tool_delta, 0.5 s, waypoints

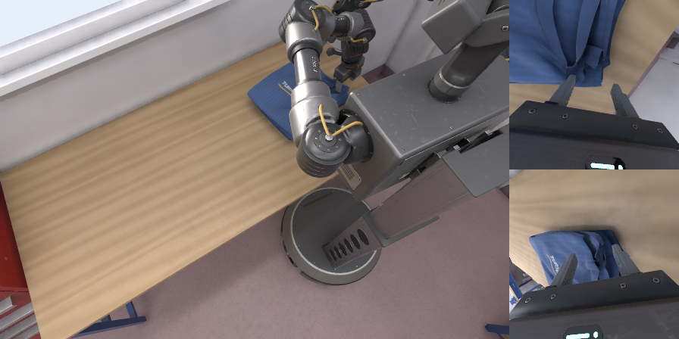R 229 924 964, -50 84 -23, 60 52 60, 65. L 348 929 796, 12 99 7, 76 -14 64, 65. Base. Camera 1021, -2 91 41, 100 2 0

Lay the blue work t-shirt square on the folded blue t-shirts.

R502504478499500500500 L500526500488499499500 B500500500
